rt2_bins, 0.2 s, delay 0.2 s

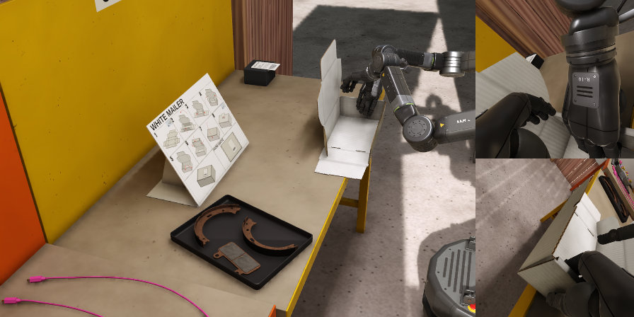R 574 -141 832, 20 -7 -98, -3 100 -8, 5, tips 16 51 123, 21 71 124, 4 72 124, -13 71 122, -27 72 109. L 609 -79 916, 16 -5 -99, -75 64 -15, 92, tips 15 7 125, 21 -99 125, 4 -101 125, -12 -101 122, -28 -101 104. Base. Camera 263 1812 1810, 35 -78 -52, -92 -39 -5

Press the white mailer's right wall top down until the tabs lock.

0 128 128 128 128 128 128 238 127 123 129 128 133 129 128 130 128 128 130 128 128 129 128 114 166 139 112 124 152 12 128 128 128 128 128 128 128 128 128 128 128 128 128 128 128 128 128 128
